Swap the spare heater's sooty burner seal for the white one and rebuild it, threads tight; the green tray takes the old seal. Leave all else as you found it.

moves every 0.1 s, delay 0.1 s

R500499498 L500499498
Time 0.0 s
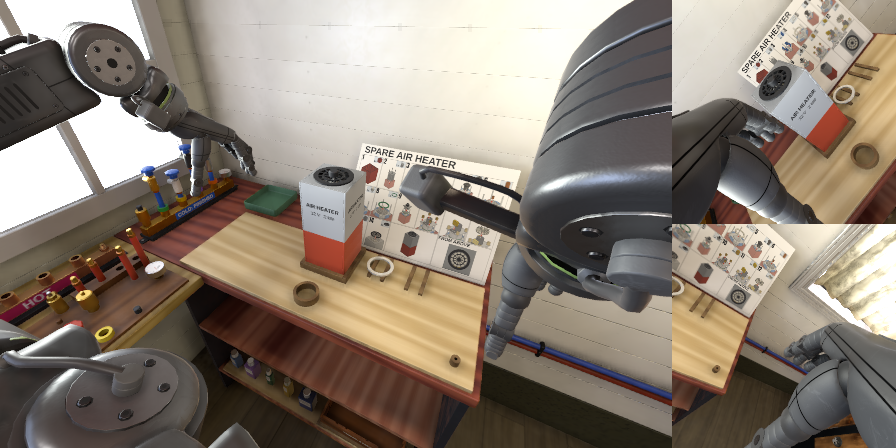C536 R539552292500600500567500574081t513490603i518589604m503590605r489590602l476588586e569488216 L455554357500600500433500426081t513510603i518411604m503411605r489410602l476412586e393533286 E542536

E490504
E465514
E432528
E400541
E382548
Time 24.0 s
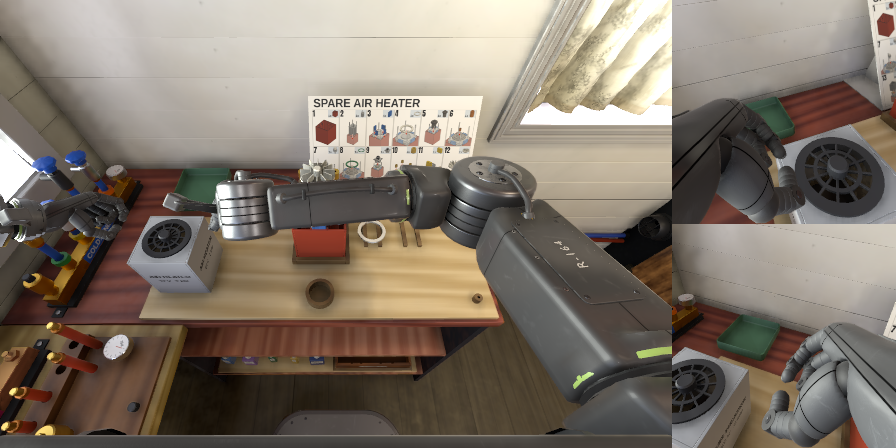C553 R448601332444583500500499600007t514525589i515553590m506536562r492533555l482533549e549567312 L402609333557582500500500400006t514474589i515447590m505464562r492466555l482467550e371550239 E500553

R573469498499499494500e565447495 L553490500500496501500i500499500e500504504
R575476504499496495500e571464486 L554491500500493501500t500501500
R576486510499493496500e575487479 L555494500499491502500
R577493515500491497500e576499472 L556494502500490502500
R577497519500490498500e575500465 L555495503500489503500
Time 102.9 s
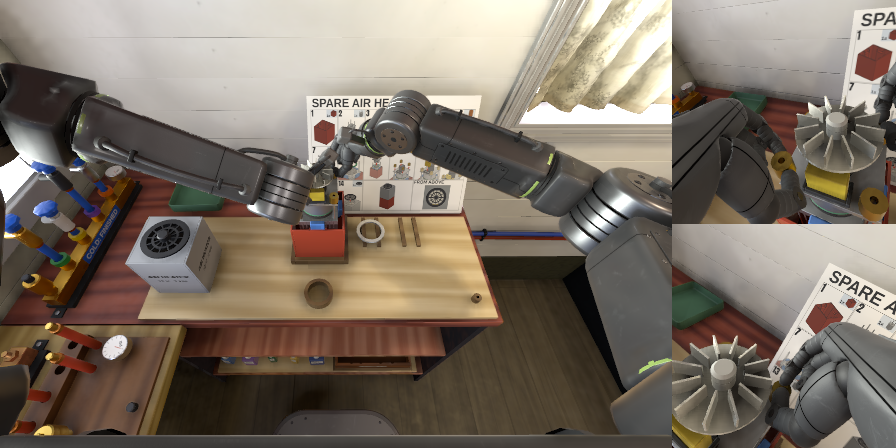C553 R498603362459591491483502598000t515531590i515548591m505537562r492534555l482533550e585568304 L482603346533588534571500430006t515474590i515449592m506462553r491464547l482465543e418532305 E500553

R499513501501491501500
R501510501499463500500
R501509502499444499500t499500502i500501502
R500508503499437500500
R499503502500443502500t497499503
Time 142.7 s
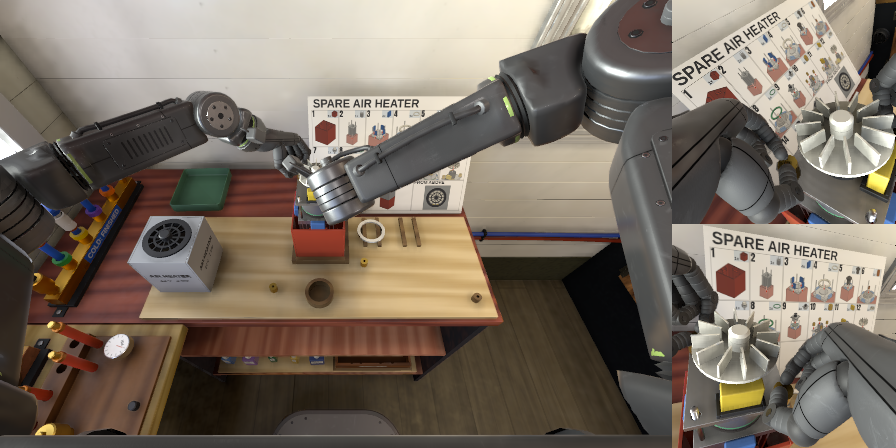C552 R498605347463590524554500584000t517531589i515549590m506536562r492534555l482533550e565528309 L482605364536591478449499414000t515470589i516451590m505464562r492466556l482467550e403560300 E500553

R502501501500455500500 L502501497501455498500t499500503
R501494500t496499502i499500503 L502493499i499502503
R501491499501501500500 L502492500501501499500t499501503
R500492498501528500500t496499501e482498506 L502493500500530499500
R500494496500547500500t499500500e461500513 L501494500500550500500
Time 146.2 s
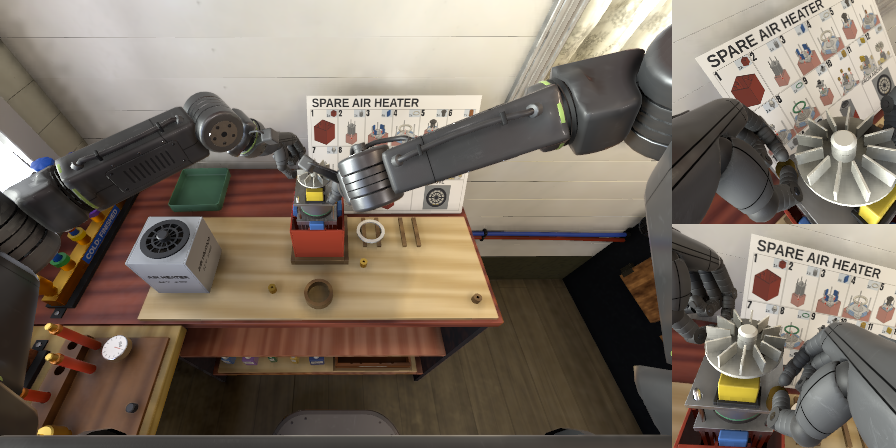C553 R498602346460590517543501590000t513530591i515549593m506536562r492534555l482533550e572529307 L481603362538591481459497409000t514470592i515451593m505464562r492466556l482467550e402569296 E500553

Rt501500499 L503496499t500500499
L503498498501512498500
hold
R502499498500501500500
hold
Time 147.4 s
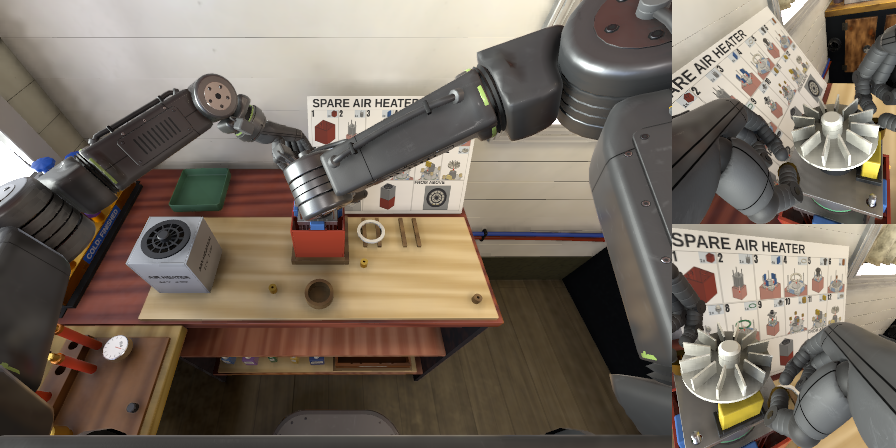C553 R498602346471590533575500566000t515530590i515549592m506536562r492534555l482533550e557526308 L482602362529590467425501434000t514470591i515451592m505464562r492466556l482467550e409569301 E500553

hold
hold
hold
R501507498 L501507499500500501500
R501514498500497500500 L501514499500496501500
R501514499500479500500e517504500 L500515499500477502500
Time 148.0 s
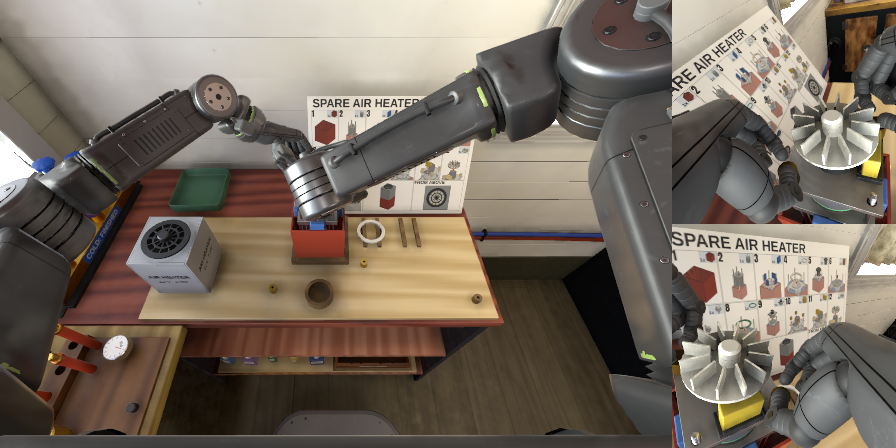C553 R498603346471590533575500566000t515530590i515549592m506536562r492534555l482533550e557526308 L482603362529590467425500434000t514470591i515451592m505464562r492466556l482467550e409570301 E500553

R501509499499459501500e544508496 L499509498500456502500
R501508500499443500500e567519492 L499509497500441501500e473504480
R501507501499436500500t498500502e571521488 L500509497500435499500e483513484
R501503501500445500500t497499502e554511487 L501503498501444497500
R501495500501464500500t496499502i499500503 L501495499501463497500t498501503
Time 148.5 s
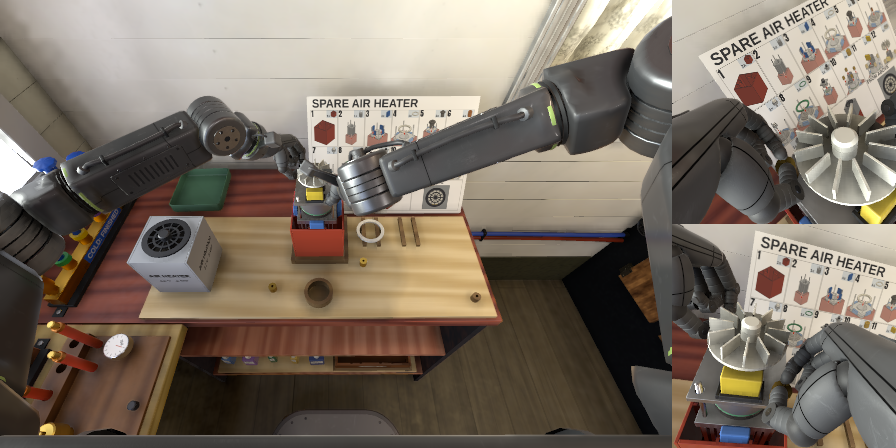C552 R497605347457590510524501597000t517531589i516549590m506536562r492534555l482533550e573530308 L481605364540591490479499402000t515469589i516450590m505464562r492466556l482467550e401570297 E500553

R500491499501494500500t496499502 L501492499500494498500i499501503
R500492498500525500500t496499502i499500503e484497505 L500492500499527500500
R499493497500549500500i500500501e459496512 L500494500500551500500i500501500
R499496496500562500500t501500500i500499499e437494515 L500494501500565499500
R498500495501562499500e428491512 L501497501501564497500t500500499i500500499
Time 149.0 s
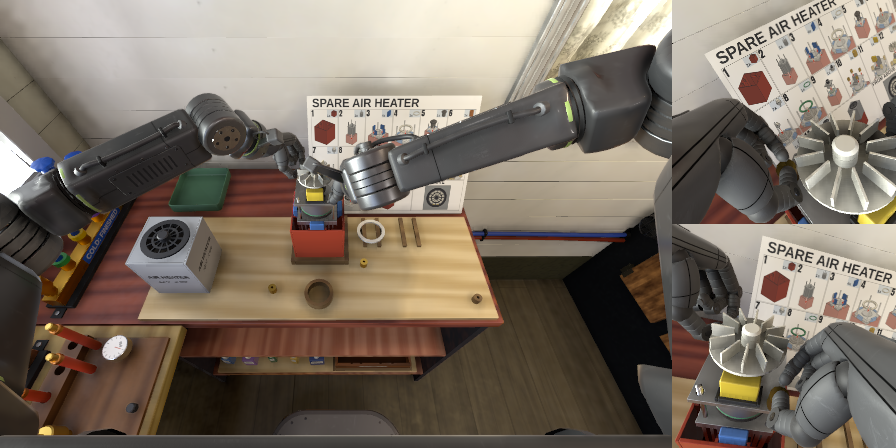C553 R498603346459590515536501593001t513530592i515549593m506536562r492534555l482533550e576529305 L482603362539591483466497406000t514470592i515451593m505464562r492466556l482467550e401570295 E500553

R499507497502545499500t502500499i500500499e442496508 L501504501501546497500t501500499
R500513497502518499500 L502511500502519497500
R502512499501485500500 L501511498501484500500
R503509499500458500500e546511496 L501509496501456501500e474503481
R503508500499440500500e572524492 L501509495500438501500e475510480
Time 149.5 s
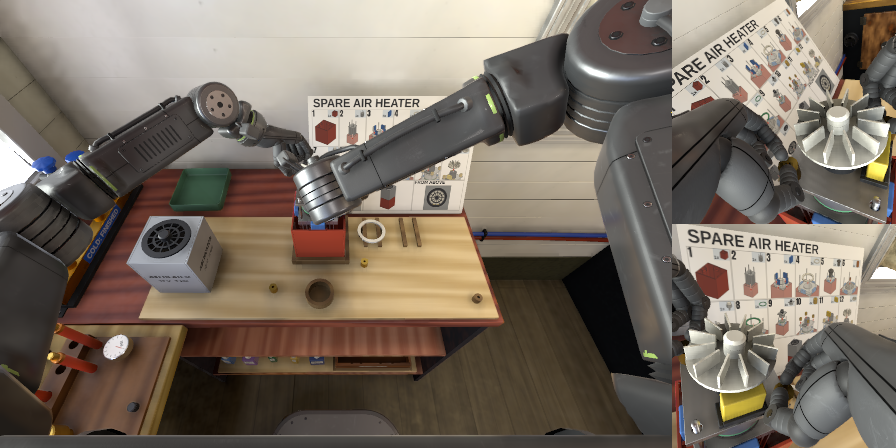C553 R498604347466590529566500575000t516530590i515549591m506536562r492534555l482533550e560527309 L482604363532590472435499424001t515470590i515451591m505464562r492466556l482467550e409571300 E500553

R502507501499434499500t498499501e572523487 L502508496501433499500
R502500500500448500500t497499501e552512486 L502500497501447498500t499500502
R502493500501471500500t496499502i499500503 L502493499502471497500
R501491499501507500500e500497499 L502492500500507498500i500501503
R500492498501537500500t496499502i499501503e474497509 L502493500500539499500t499500502
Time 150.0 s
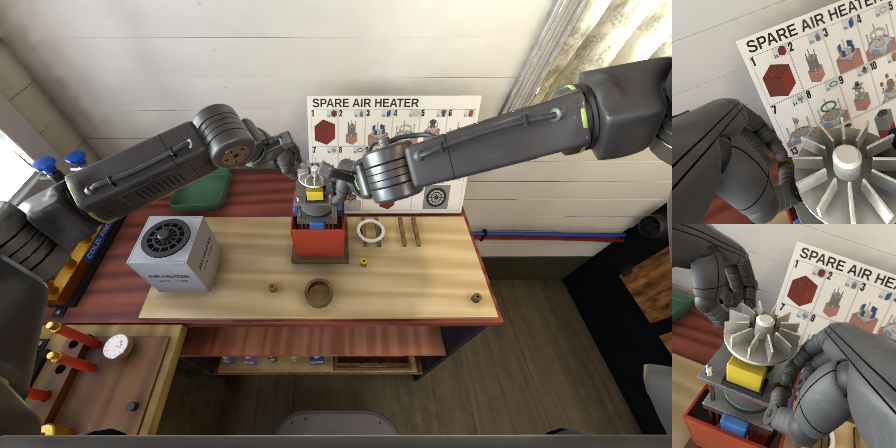C553 R498604346456590502506501600000t515530590i515549592m506536562r492534555l482533550e581531305 L482604363543590499498499400000t514470590i515451592m505464562r492466556l482467550e402573295 E500553

R499494495500558500500t499500500i500499500e445492515 L501494500500560500500i500501500
R498497495501566500500t501500499i500500499e425485514 L500494501501568499500t500500499
R498503496501555500500e430486509 L501500501502556497500i500500499
R499512497i500500499 L502509500502535496500
R501513499501500499500 L502513498501500498500
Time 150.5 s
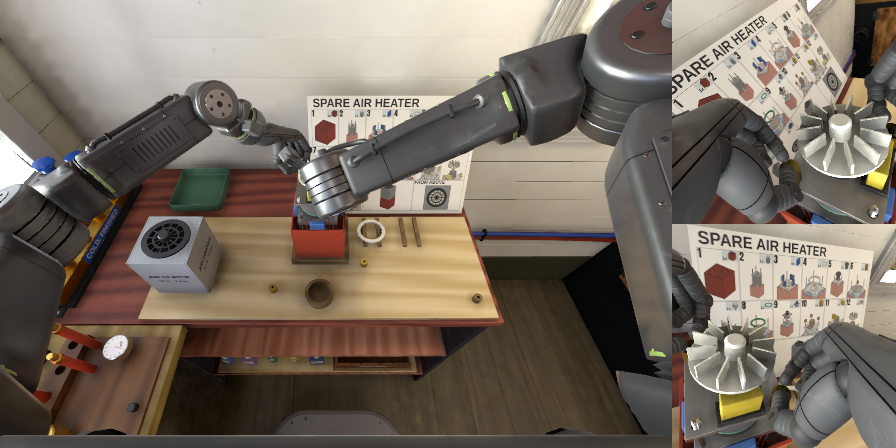C553 R498603346468590530570501572000t514530590i515549592m506536562r492534555l482533550e563528308 L482603363530590469431498427000t514470590i515451592m505464562r492466556l482467550e408571299 E500553

R503510499501468500500 L501510497501467500500e480506485
R503508500500445500500t500500501e563518493 L501509495500443502500t500500501e473510478
R502508501499433500500e573521488 L501509495500432501500e481515481
R502503501500441500500t498500502i500500502e560515486 L502503496501440498500e492514489
R502495500501461500500t497500502 L502495498502460497500t499501503
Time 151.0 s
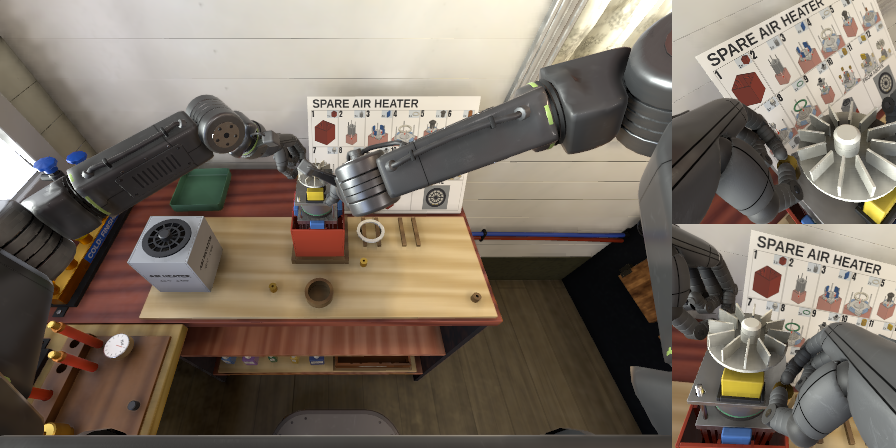C552 R498605347457590511527501596000t517530589i516549590m506536562r492534555l482533550e572530308 L481605364540591489477498403000t515469589i516450590m505464562r492466556l482467550e403573297 E500553

R501491499501492500500i499500503 L502492499501492498500i499501503
R500492498501525500500t496500502i499500503e485497505 L502492500500527499500t500502503
R500493497500550500500t498500501i500500501e458497513 L501493500500553500500
R499496496501564500500t500500499i500500499e437498517 L500494501501566499500i500500499
R498500496501561499500t501500499e430495513 L500497501501563497500t500500499
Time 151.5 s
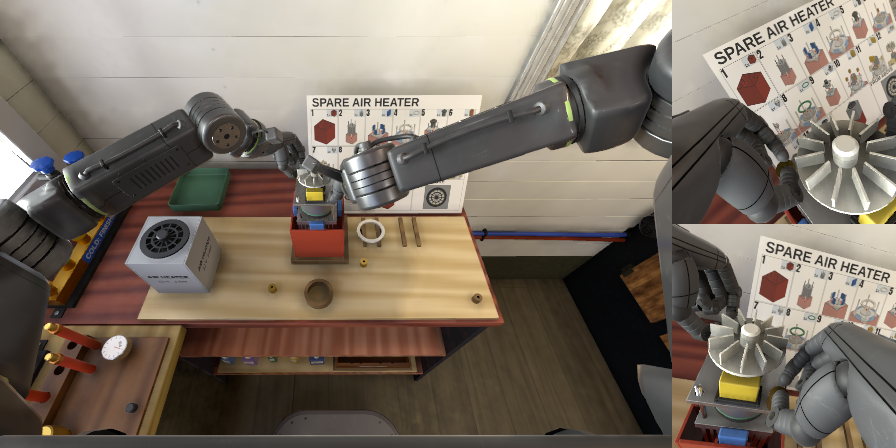C553 R498602346459590515537501593000t513530592i515549593m506536562r492534555l482533550e576529305 L482603362538591482464497407001t514471592i515451593m505464562r492466556l482467550e402573295 E500553

R499509496501543499500e445500509 L502505500502544497500
R500514497501514499500e475502504 L502512499502515497500t500499499
R502511499501479500500e514500498 L501511498501478500500
R502509499500451500500e552509494 L501509496500450501500e475511479
R502508501499435500500e573520489 L501509495500433501500e478516479
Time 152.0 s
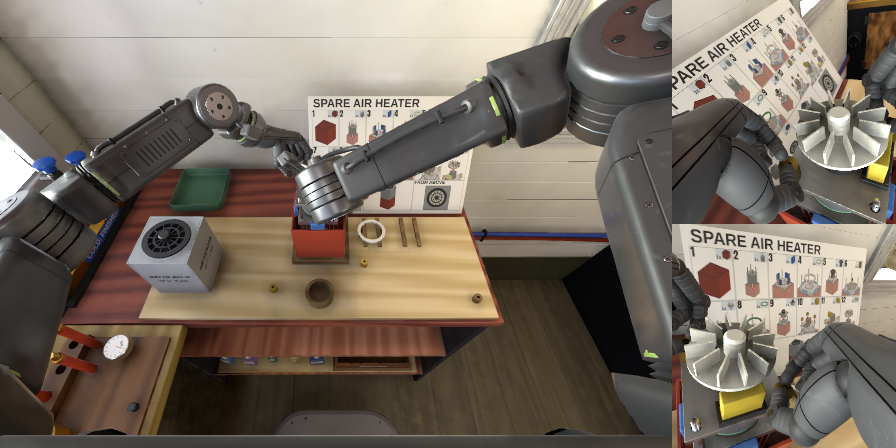C553 R498604347466590528564500577000t516531589i515549590m506536562r492534555l482533550e561528310 L482604364533590473438499422000t515470590i515451591m505464562r492466556l482467550e409573300 E500553

R502505501500435500500 L502505496501434499500
R502498501501454500500t498498502 L503497498502453498500i500501502
R502492500501481500500t497498502i499500503 L503492499502481497500
R501491499500517500500e489498503 L502492500500519499500t500501502i500501502
R500492497500546500500i500500502e461496512 L501493500500548500500t500501502
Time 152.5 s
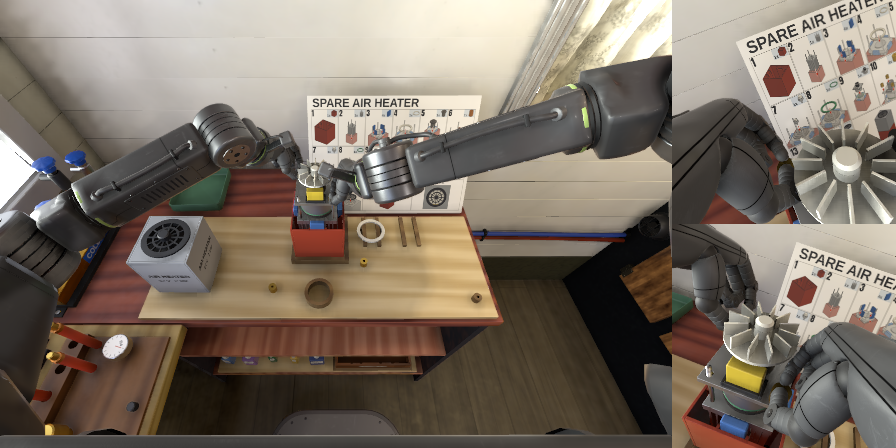C553 R498603346456590503507500600000t515530591i515549592m506536562r492534555l482533550e581531304 L482604363543590498497499400000t514470590i515451592m505464562r492466556l482467550e403577294 E500553

R499495495500564500500i500499500e433488515 L500494500500567499500t500501500
R498499495501565499500t501500500i500500499e422485512 L500497501501567497500t500500499i500500499
R498508496502547499500i500500499e437492508 L501504501502549496500
R500513498502519499500e467499504 L502511500502520497500
R502512499501484500500e509500499 L502511498501483499500
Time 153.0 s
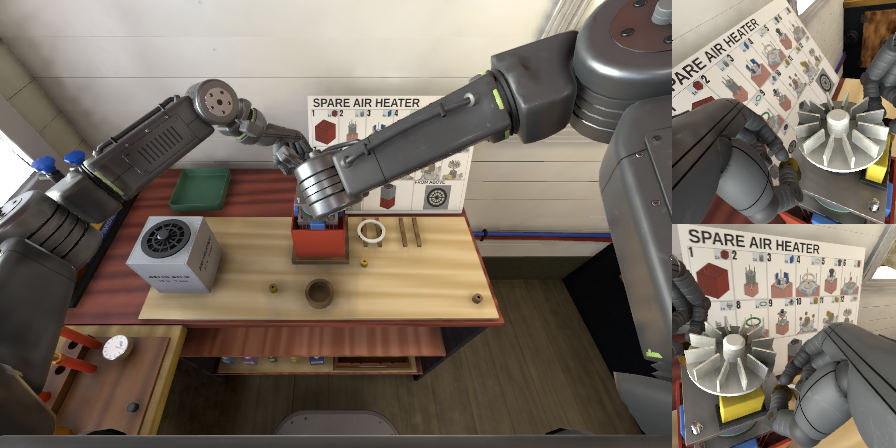C553 R498604346469590531572501569001t514529591i515549592m506536562r492534555l482533550e561527308 L482604363530590468429499430000t514470590i515451592m505464562r492466556l482467550e410574299 E500553

R503509499500455500500e549512496 L501508496500454501500t500500501e473504481
R503508501499438500500t499500501e571522491 L501508495500436501500e473506479
R502506501500434499500e569519487 L502506496501433500500i499500502e484509485
R502499501501450500500t497500501e548506486 L503499497502449498500t499500503
R502492500501474500500i499500503 L503492499502474497500
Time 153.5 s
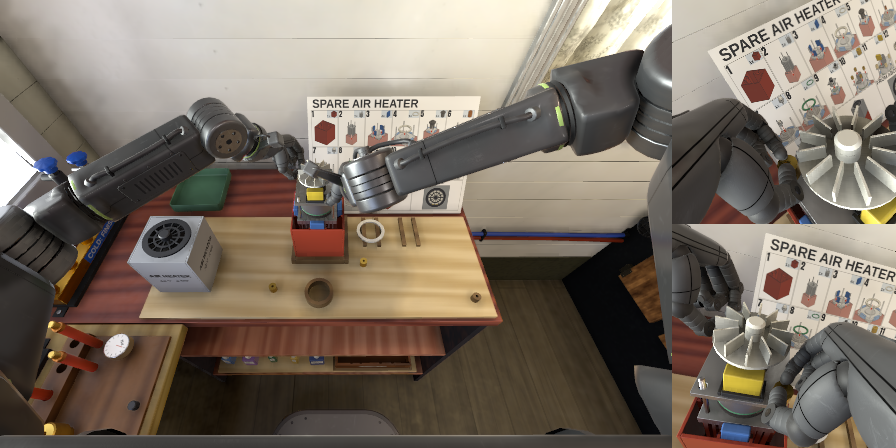C552 R497605347457590508519501598000t517530590i516549590m506536562r492534555l482533550e575530308 L481605364541591492485499401000t515469589i515451590m505464562r492466556l482467550e403575296 E500553

R501491499500510500500t495500502 L502492500500510498500i499500503
R500492498500539500500e471499510 L502493500500541500500t500501502
R499495496500560500500t500499500i500500499e445497516 L500495500500562500500t500501500i500500499
R498498495501567500500t501500499e425490514 L500495500501570498500
R498505496502552499500t502500499e434493510 L500502500501555497500t500500499
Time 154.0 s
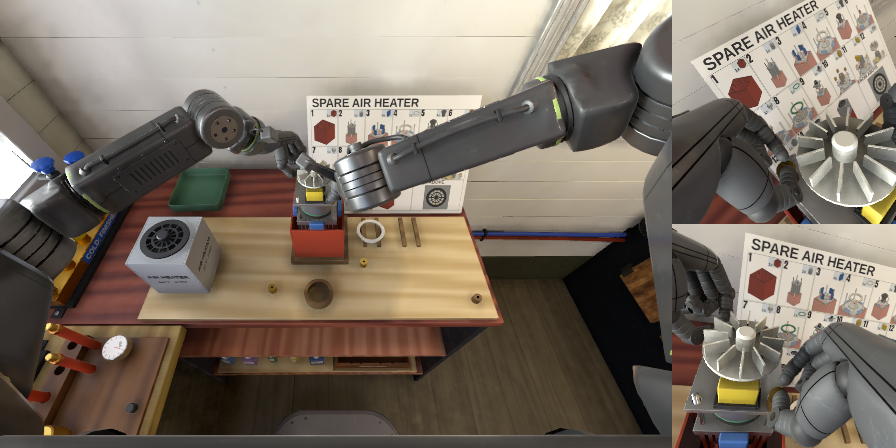C553 R498602346461590519547502588000t513530591i515549592m506536562r492534555l482533550e573529306 L482603363536591479456497410000t514470592i515451592m505464562r492466556l482467550e403573296 E500553

R499513497502529499500e457500506 L502509500502531497500
R502513499501493499500e500504501 L502512498501493499500
R503509499500463500500e539508497 L501509497501461500500e476506483
R503508500499441500500e570523492 L501509495500439501500e474514477
R503507501499432500500e575524487 L502508496500430500500e484519482
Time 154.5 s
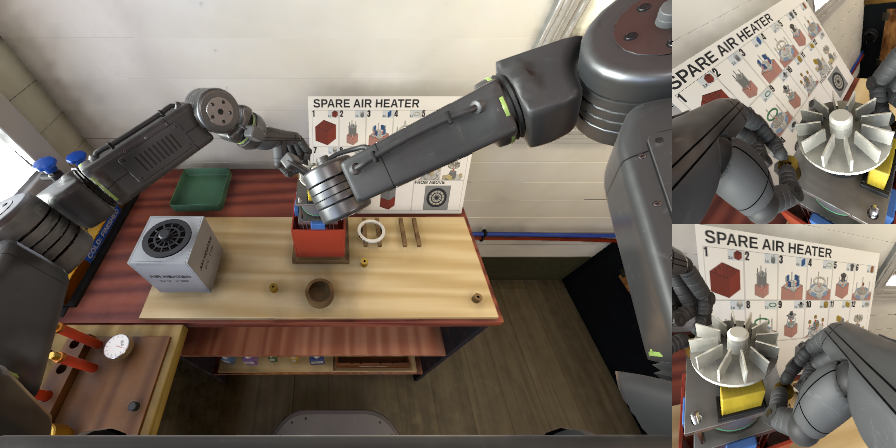C553 R498605347464590525557500582000t516531589i515549590m506536562r492534555l482533550e562528310 L482605364535591476445499416000t515470589i515450590m505464562r492466556l482467550e407574299 E500553

R501501502500506500500t497499502e492498501 L501501502500506500500i500501502e503499503
Ri500500503 L501501504500529499500
Lt500501503i500502503
Rt496499502i499501503
Li499500503
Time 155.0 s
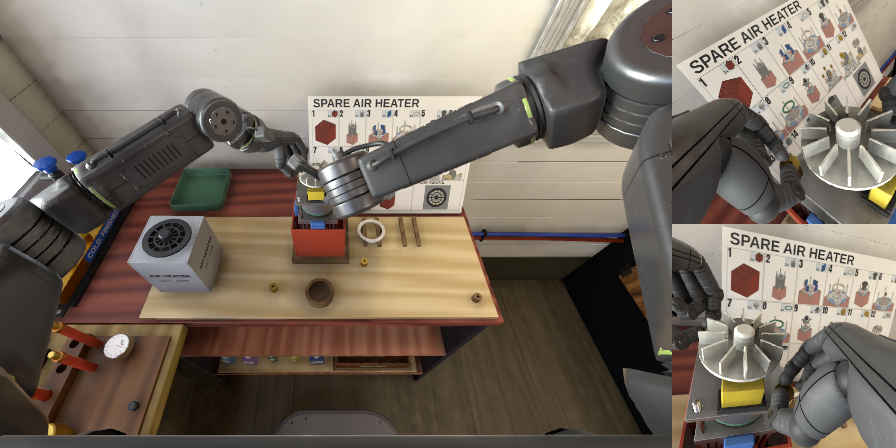C553 R498604347462590523552501585000t515530590i516548591m506536562r492534555l482533550e568528309 L482604364536591477451497413000t516470590i516452591m505464562r492466556l482467550e406574298 E500553

Ri499502502 Lt497500502
R502500500 L503499498501500499500i499498502
R503497499500500500500 L505496497502500497500
R503496499500505500500i499503501 L505495498502506497500i499498501
R503497499500511500500 L504496498501512498500t498500500i500499500
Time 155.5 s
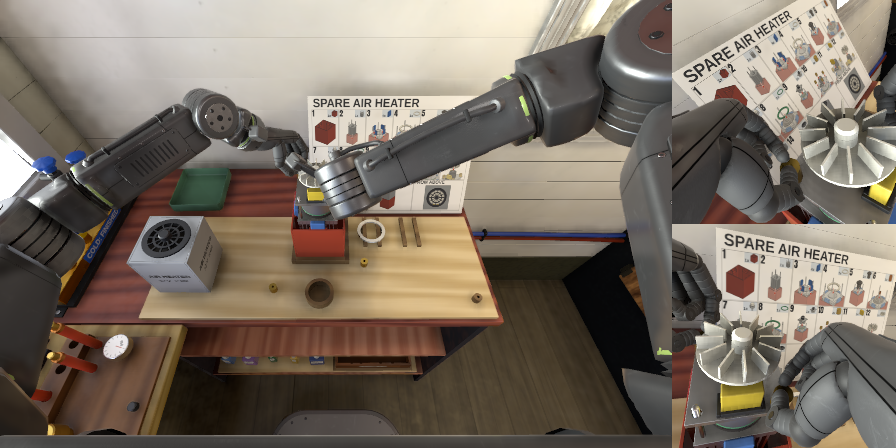C553 R498603347463590524554501584000t514530591i515549593m506536562r492534555l482533550e566528308 L482603363537590477448500415000t514470592i515451593m505464562r492466556l482467550e405574297 E500553

R501498498501515500500i500500499 L503497498501518500500t500500499i500500499
R500498497501517500500t501500499e481503504 L502498498501520500500i500500498
R499499498500517500500t502501499i500499499e477497502 L501499498500520500500t501500499
R500500498500516500500i500499499e475492500 L501500499500519500500t501500499
R501500499500512500500 L500500499500514500500
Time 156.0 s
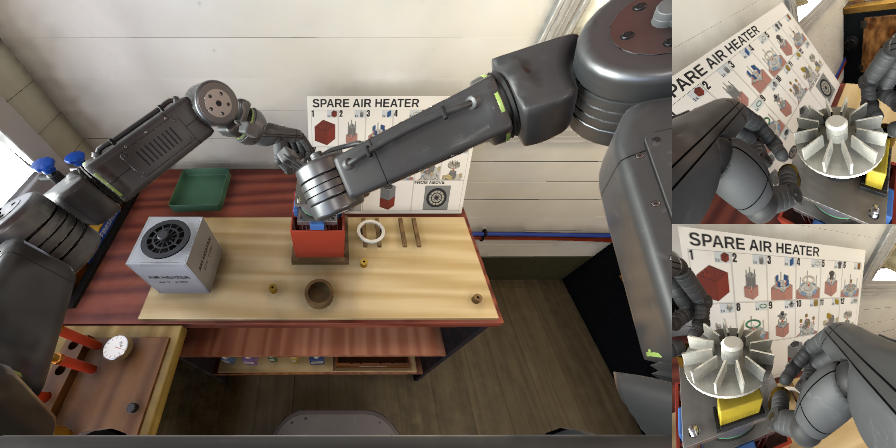C553 R498603347468590531570500571001t514530591i515550592m506536562r492534555l482533550e561528308 L482603363531590470429501429000t514470591i515451591m505464562r492466556l482467550e409574299 E500553

hold
R501499499
hold
hold
hold
R500506498500500499500 L500506498500498501500
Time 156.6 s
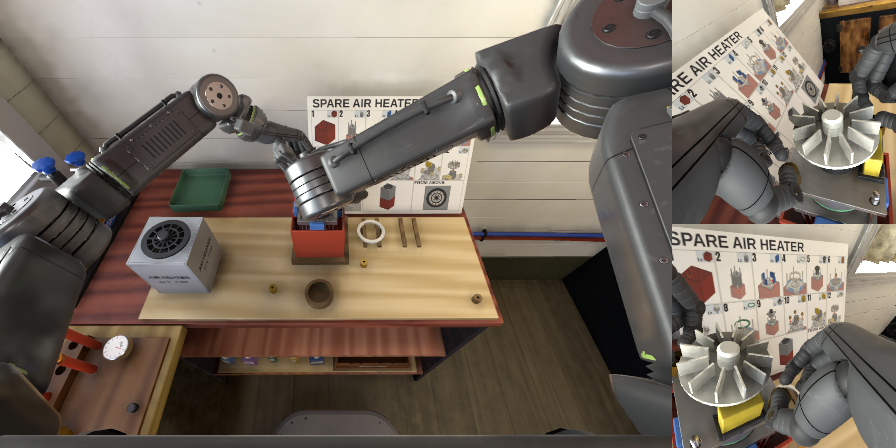C553 R498603347471590533576500565000t514530591i515549592m506536562r492534555l482533550e557526308 L482603363529590467423501437000t514470591i515451591m505464562r492466556l482467550e412574301 E500553

R500512497500496499500 L500512498499493501500
R500512498500477499500 L499512497499473502500
R501509499499455500500e551514497 L499509497499452501500
R502508501499438500500t499498501e571518492 L500509496499436501500i500500501e472511477
R502507501499432500500i500500502 L501507496500430499500t499501502e485517483
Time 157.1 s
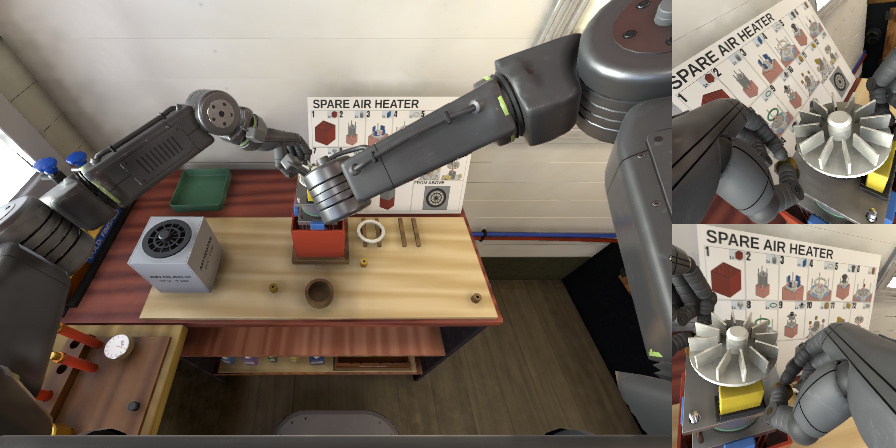C553 R498605347464590524555500583000t517532589i515549590m506536562r492534555l482533550e562527310 L482605364535591477447499415000t515469589i515451590m505464562r492466556l482467550e407575299 E500553

R501500501500447500500t497497502 L502500497501445498500e496515491
R501492499501470500500 L502493498502469498500t499502503i499501503
R500491498501507500500t495497503i499501504 L501492500500508499500
R500492497501539500500e472500509 L501493500500541500500t500502503
R499494496501561500500t499500500i499500500e445498515 L500494500500563500500t500501501
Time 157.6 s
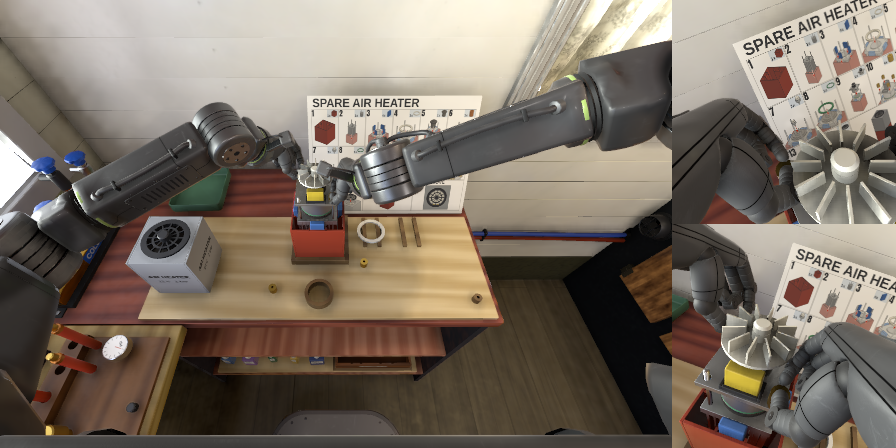C553 R498603346457590506513500599001t513529591i515549593m506536562r492534555l482533550e579528304 L482603363542591495490499401001t514470591i515451593m505464562r492466556l482467550e403577294 E500553

R498498495501568500500t501501499i500500498e429497515 L500495501500570498500t500500499i500500499
R498505496501553500500t502501499e439501511 L501502501501555496500t500499499
R499513497501529499500 L502510501501531496500
R502514498501494499500 L502512498501493498500
R503509499500463500500 L501509497501461501500
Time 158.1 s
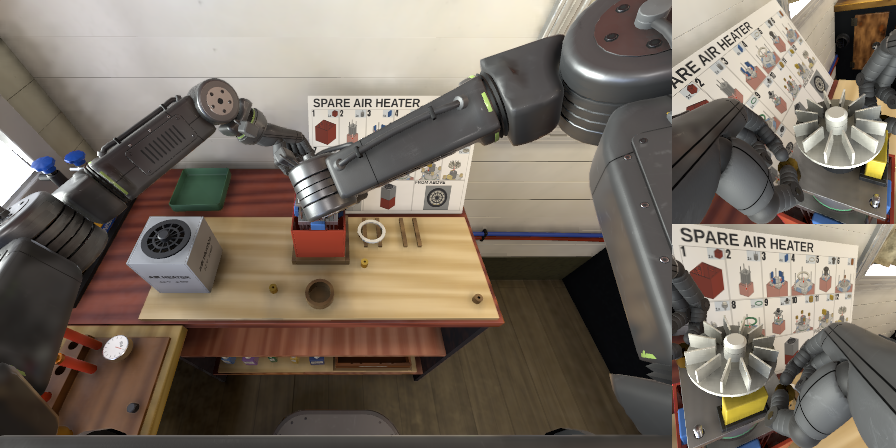C553 R498604346470590532573500568000t515530590i515549591m506536562r492534555l482533550e559528309 L482604363530590468427500431000t515470590i515451592m505464562r492466556l482467550e411575300 E500553

R503508500499442500500t499500501e566516492 L501509496500440502500
R503507501499433500500i500499502e573519487 L502509496500431500500e481509483
R503501501500444500500t497500502 L502502497501443498500
R503494501i500499503 L502494498
R501491500501500500500t496500502i499500503 L502492500501501498500i500501502
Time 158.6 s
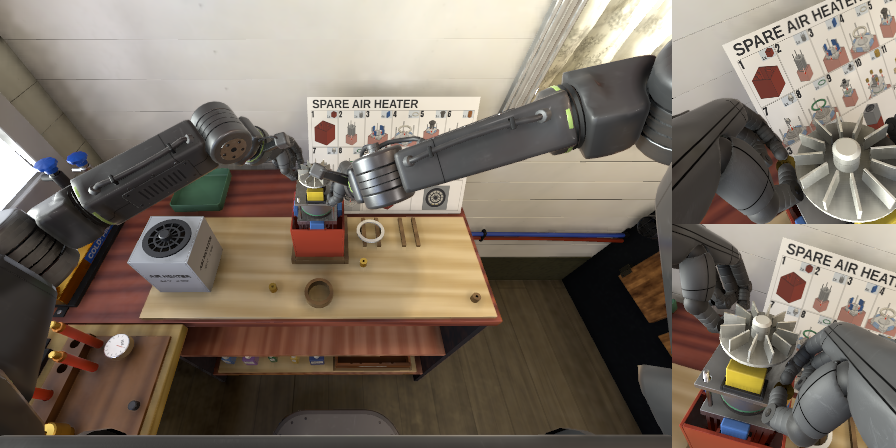C553 R497605347457590504511500599000t517530590i516549590m506536562r492534555l482533550e578531307 L482605364542591496493499400000t515469589i515451591m505464562r492466556l482467550e403576296 E500553

R500492498501533500500e476498508 L502493500500535499500i500501502
R499494496501557500500e446492514 L501494500500559500500i500500501
R498497494501569500500t501500499i500500499e422483513 L500494500501571499500i500500499
R498503495502557500500e428487509 L500499501502559497500i500500499
R500511497502535499500e450497506 L501508500502537496500
